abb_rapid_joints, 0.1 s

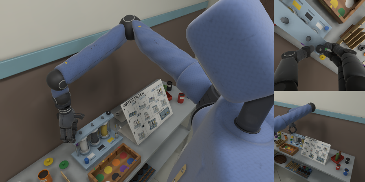R joints 106 33 -116 109 -69 7 53, 723 -147 1061, 0 1 -100, -37 93 1, 29, tips 0 -27 177, 15 25 178, -15 25 178. Torso joints 844. Base. Camera 148 291 1822, 34 -74 -58, -91 -42 2
MoveAbsJ [105.9,32.8,-116.3,109.2,-68.9,6.8,53.1], vmax, fine, tool0;
g_MoveTo 29.3;
Set_thumb [0.0,-26.6,176.7];
Set_index [15.2,25.3,177.9];
Set_middle [-15.2,25.1,178.0];
Set_torso [843.7];
Set_base [0.0,0.0,0.0];

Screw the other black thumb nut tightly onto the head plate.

MoveAbsJ [107.5,32.0,-118.6,109.0,-67.0,7.9,29.9], vmax, fine, tool0;
Set_thumb [0.0,-26.7,176.7];
Set_index [15.2,25.4,177.9];
Set_middle [-15.2,25.2,177.9];
